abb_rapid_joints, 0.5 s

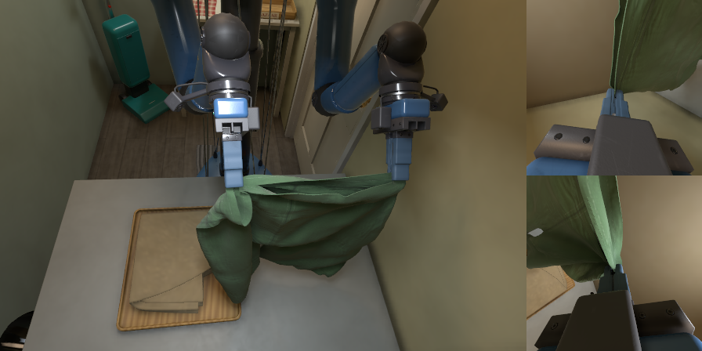R joints -20 31 121 -15 -100 -81, 635 -76 536, 80 2 -60, 60 0 80, 5. L joints 1 29 125 3 -102 -91, 638 215 536, 80 -4 -60, -60 2 -80, 3. Torso joints 815. Base. Camera 898 -102 937, -55 15 -82, 12 99 10
T_ROB_R: MoveAbsJ [-19.7,30.9,121.1,-14.7,-100.0,-80.7], vmax, fine, tool0;
T_ROB_R: g_MoveTo 5.4;
T_ROB_L: MoveAbsJ [1.1,29.2,125.3,3.1,-101.5,-91.0], vmax, fine, tool0;
T_ROB_L: g_MoveTo 2.8;
Set_torso [815.3];
Set_base [0.0,0.0,0.0];

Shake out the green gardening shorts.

T_ROB_R: MoveAbsJ [-19.3,31.8,121.9,-15.8,-99.8,-81.5], vmax, fine, tool0;
T_ROB_R: g_MoveTo 0.0;
T_ROB_L: MoveAbsJ [1.5,29.9,126.3,1.3,-101.2,-90.2], vmax, fine, tool0;
T_ROB_L: g_MoveTo 0.9;
Set_base [0.1,0.0,0.0];
